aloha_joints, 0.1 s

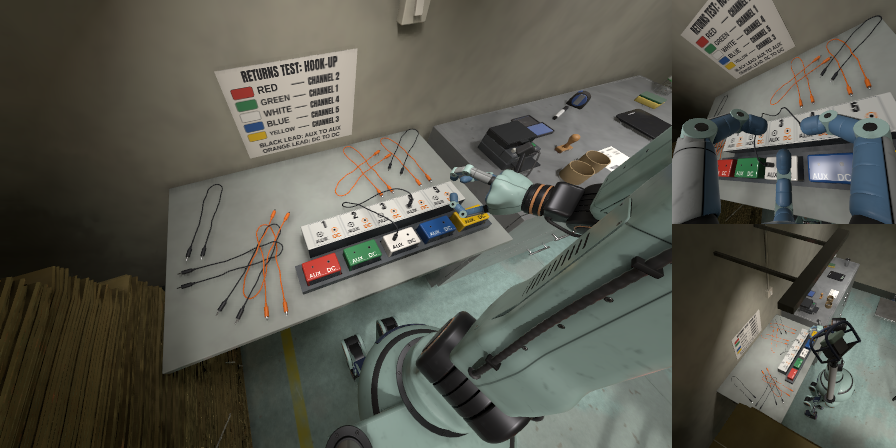R joints 68 6 138 78 74 10, 308 -206 1089, 82 34 -47, -23 -54 -81, 40, tips 0 -28 132, 24 14 132, -24 14 132. Torso joints 268. Base. Camera 40 187 1503, 51 -16 -85, -31 -95 0
[1.194, 0.108, 2.403, 1.363, 1.285, 0.176, 0.28, 0.000, -0.028, 0.132, 0.024, 0.014, 0.132, -0.024, 0.014, 0.132, 0.268, 0.000, 0.000, 0.000]

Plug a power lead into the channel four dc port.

[1.192, 0.103, 2.408, 1.365, 1.283, 0.175, 0.28, 0.000, -0.028, 0.132, 0.025, 0.015, 0.132, -0.024, 0.014, 0.132, 0.268, 0.005, -0.013, 0.000]
